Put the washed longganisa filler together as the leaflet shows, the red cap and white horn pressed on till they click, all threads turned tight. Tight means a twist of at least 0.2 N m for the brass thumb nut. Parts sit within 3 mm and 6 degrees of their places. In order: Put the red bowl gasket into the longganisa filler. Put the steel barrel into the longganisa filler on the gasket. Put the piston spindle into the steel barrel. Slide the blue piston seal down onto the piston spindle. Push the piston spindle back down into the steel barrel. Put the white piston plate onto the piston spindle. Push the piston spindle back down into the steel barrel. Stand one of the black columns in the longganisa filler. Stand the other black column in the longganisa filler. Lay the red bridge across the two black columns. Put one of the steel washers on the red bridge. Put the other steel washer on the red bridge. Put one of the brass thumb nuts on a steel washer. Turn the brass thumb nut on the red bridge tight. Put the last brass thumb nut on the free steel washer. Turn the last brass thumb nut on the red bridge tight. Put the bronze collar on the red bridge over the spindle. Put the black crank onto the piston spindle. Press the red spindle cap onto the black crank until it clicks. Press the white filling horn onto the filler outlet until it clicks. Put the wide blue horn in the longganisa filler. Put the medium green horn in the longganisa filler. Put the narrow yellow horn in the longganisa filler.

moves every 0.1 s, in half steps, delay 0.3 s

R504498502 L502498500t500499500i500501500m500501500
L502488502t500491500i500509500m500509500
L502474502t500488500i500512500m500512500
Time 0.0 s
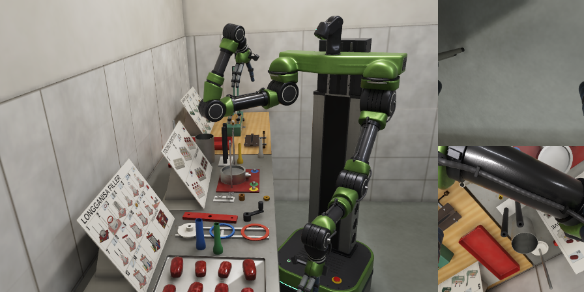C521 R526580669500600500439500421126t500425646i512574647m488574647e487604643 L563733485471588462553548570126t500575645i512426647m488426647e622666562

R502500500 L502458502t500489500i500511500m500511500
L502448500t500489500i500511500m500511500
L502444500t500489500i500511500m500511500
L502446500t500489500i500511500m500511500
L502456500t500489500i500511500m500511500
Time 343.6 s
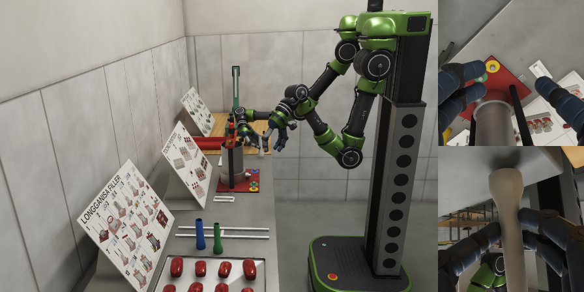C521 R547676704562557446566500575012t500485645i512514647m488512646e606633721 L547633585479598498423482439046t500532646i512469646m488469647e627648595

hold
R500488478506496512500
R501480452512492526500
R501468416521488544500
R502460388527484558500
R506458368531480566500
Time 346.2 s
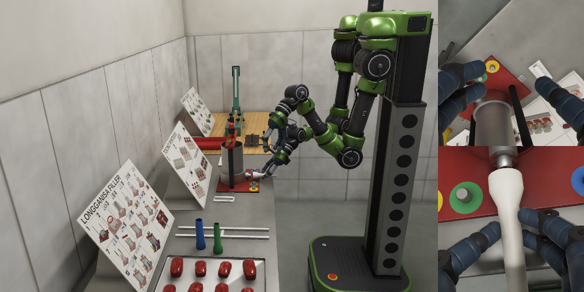C521 R545684630439578509515501599012t500485645i512514647m488512646e649649697 L547633585479598498423482439046t500532646i512469646m488469647e627648595

R496500502t500519491m500484493
R490500504
R484498504
R482498504
R484498504
R490498502
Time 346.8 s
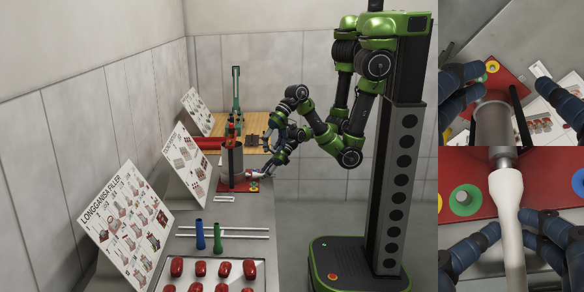C521 R544685631438578509515501599012t500485645i512514647m488512646e648649697 L547633585479598498423482439046t500532646i512469646m488469647e627648595

R494498502
hold
hold
hold
hold
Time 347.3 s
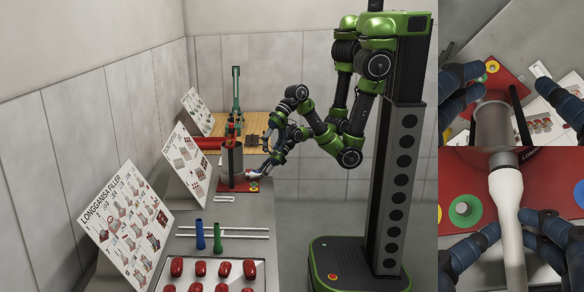C521 R541685631438578509515501599012t500485645i512514647m488512646e646649696 L547633585479598498423482439046t500532646i512469646m488469647e627648595

hold
hold
R502498502
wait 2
R496498504
R488498504
R480498504
R478498504
R478498504t500518492i500481491
hold
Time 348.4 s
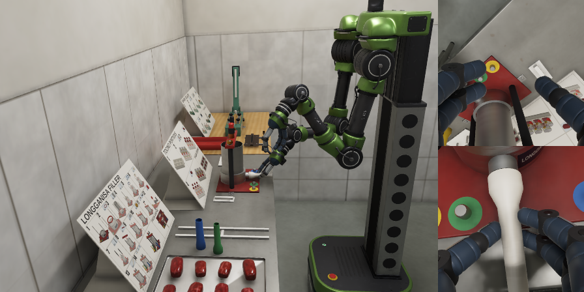C521 R540685631438578509515501599012t500485645i512514647m488512646e646648696 L547633585479598498423482439046t500532646i512469646m488469647e627648595

Rt500520491i500483493
hold
hold
R490498504
R496498504
R502498502
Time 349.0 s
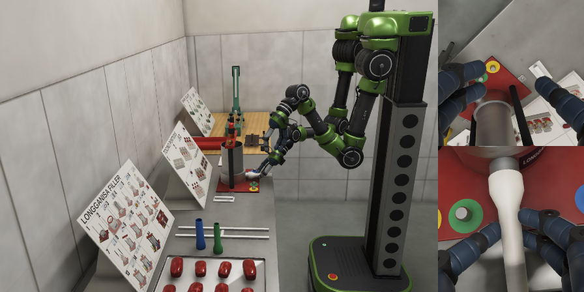C521 R539685631439579509515501599011t500485644i512515646m488512646e645648695 L548633584479598498423482439046t500532646i512469646m488469647e627648595

R508498502
R508498502
hold
hold
hold
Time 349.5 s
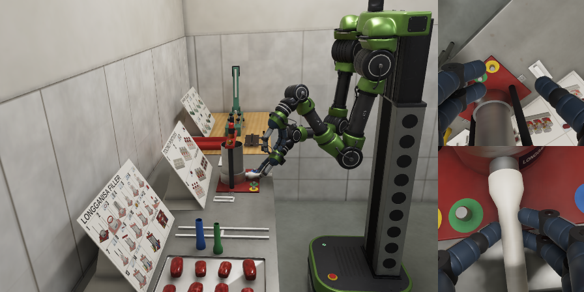C521 R540685631438578509515501599011t500485644i512515646m488512646e645648695 L547633585479598498423482439046t500532646i512469646m488469647e627648595

R502498504
R500498504t500515494i500487495m500488495
Rt500505498i500495498m500496498
Rt500499500i500501500m500501500
Rt500498500i500502500m500502500
Rt500497500i500504500m500503500
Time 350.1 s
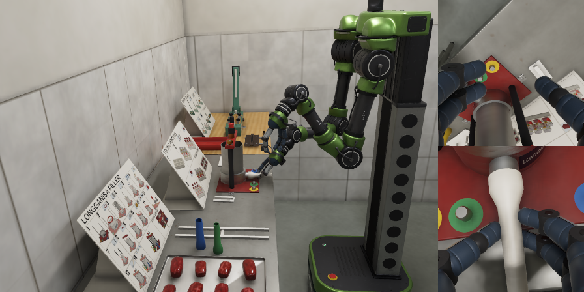C521 R540685631438578509515501599012t500485644i512515646m488512646e646648695 L547633584479598498423482439046t500532646i512469646m488469647e627648595

Rt500497500i500505500m500504500
Rt500492500i500507500m500509500
Ri500506500
Rt500496501m500507500
hold
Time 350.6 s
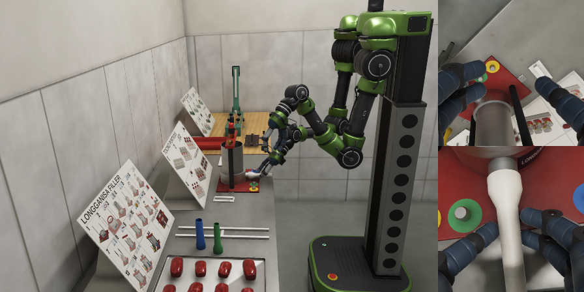C521 R540685632438578509515501599021t500480645i512519647m488516646e646648695 L547633585479598498423482439046t500532646i512469646m488469647e627648595

hold
hold
R514484498 L488504488512492504500t500499499
R528466496 L474510474526482508500t500495499i500502500m500503500
R544442497498502498500 L461514461544470513500t500499500m500502500
R552428503496506496500 L455516455558462517500t500497500m500502500
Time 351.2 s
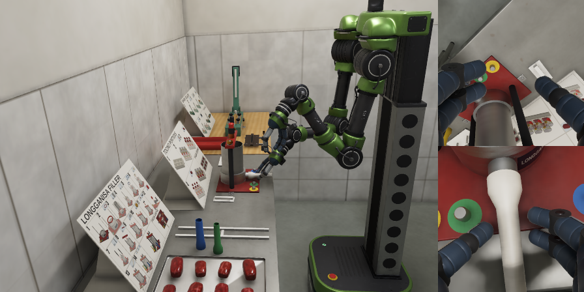C521 R540685632438578509515501599032t500475646i512524647m488524646e646648695 L547633585479598498423482439046t500532646i512469646m488469647e627648595

R539426539490514490500 L453514453566456519500t500501500
R521434582484524484500 L453514455570452521500t500501500
R498440622478532480500 L453514457570450521500
R488448642476534478500 L455514459570450521500
R482450650478534478500 L457514459570452521500
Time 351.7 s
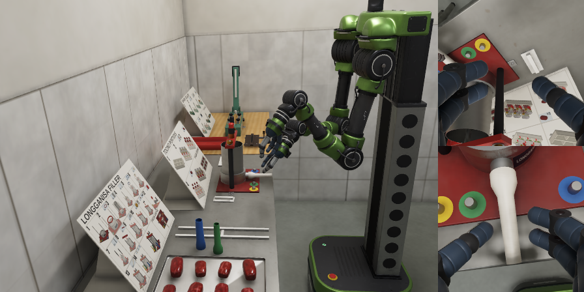C521 R547675632440579509518502598032t500475646i512524647m488524646e649649698 L540636578469593520437496423041t500529645i512471646m488471647e626648591

R480452654478532478500 L459514459572452521500
R480454654480532480500 L461516459572452521500
R478454654480532480500 L461516459572450521500
R478454654480530480500 L461518461570450521500
R476454654480530480500 L463518463570450521500
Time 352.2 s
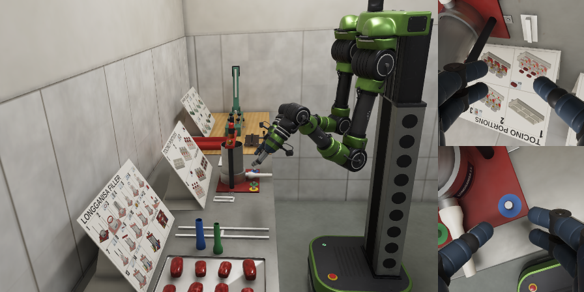C521 R545664658454589507539513591032t500475646i512524647m488524646e651649701 L529638571446570547463530412042t500530645i512471646m488471647e628648587

R478456650482528482500 L463520465570450521500
R480458640484526484500 L465520465572450521500
R484464620488522486500 L465518465572450521500
R488470600490518488500 L465520465572452521500
R491476580492514492500 L465520465572452521500
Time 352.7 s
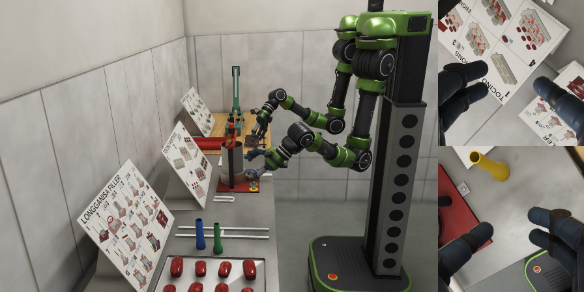C521 R540656688468595502559518579032t500475646i512524647m488524646e644649704 L521641563422536551484566427042t500530645i512471646m488471647e633649587

R493480564494510494500 L467522465570450521500
R497486544 L466522467570450521500
L466522469572450521500
R502496510 L464522469572452521500
L464522469572452521500
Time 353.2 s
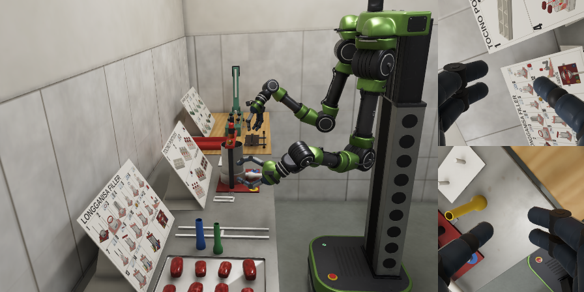C521 R537650707476597498569519570032t500475646i512524647m488524646e634647708 L513644556405503531491592463042t500530645i512471646m488471647e638649590

L464522469572452521500
L464522469572452519500
L464522469572452519500
L462522469572452521500
L462522469572450521500
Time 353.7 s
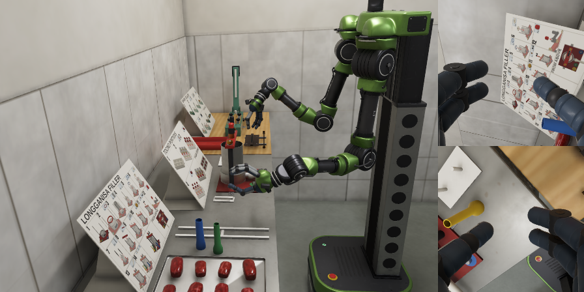C521 R537649710477597498570518569032t500475646i512524647m488524646e633646709 L504649548402481490480598510042t500530645i512471646m488471647e639649591

L462522469572450521500
L462522469572452521500
L460522469572452521500
L460522469572452521500
L460522467572452521500
